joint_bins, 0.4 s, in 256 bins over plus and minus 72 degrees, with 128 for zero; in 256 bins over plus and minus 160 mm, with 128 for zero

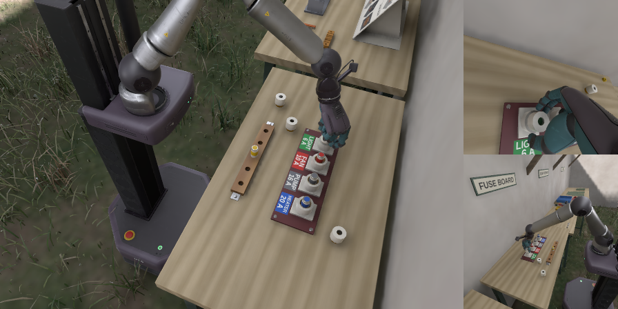R joints -39 43 -32 87 5 38 47, 604 123 68, -19 12 -98, 82 -53 -22, 43, tips 16 18 124, 24 76 125, 6 75 126, -10 40 66, -22 39 60. Torso joints 655. Base. Camera 584 -614 848, -23 57 -79, 93 37 0

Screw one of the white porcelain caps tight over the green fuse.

182 126 189 125 133 126 27 116 128 128 128 128 128 128 128 128 128 128 128 128 128 128 128 128 128 128 128
